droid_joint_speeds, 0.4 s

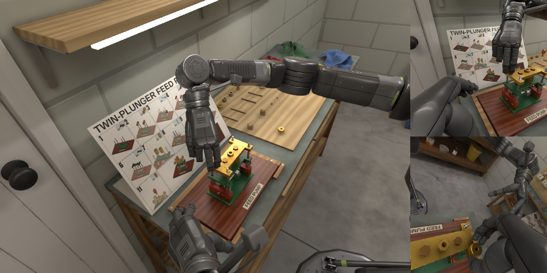R joints 101 15 -74 53 118 -94 -72, 563 -37 165, 0 0 -100, -42 91 0, 28, tips 15 25 124, 24 68 125, 6 68 125, -10 40 66, -22 39 59. L joints 83 60 -67 106 105 -45 20, 519 139 152, -13 -60 -79, -89 43 -18, 96, tips 15 12 123, 21 -106 124, 4 -106 125, -13 -107 122, -28 -104 102. Torso joints 193. Base. Camera 426 362 610, 26 -71 -65, -96 -28 -8

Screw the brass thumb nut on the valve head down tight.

[0.00, 0.00, 0.00, 0.00, 0.00, 0.00, 0.00, 0.81, 0.000, 0.013, 0.000, 0.000, -0.010, 0.000, 0.000, -0.010, 0.000, 0.000, 0.000, 0.000, 0.000, 0.000, 0.000, 0.00, 0.00, 0.00, 0.00, 0.00, 0.00, 0.00, 0.00, 0.000, 0.000, 0.000, 0.000, 0.000, 0.000, 0.000, 0.000, 0.000, 0.000, 0.000, 0.000, 0.000, 0.000, 0.000, 0.000, 0.000, 0.000, 0.000]
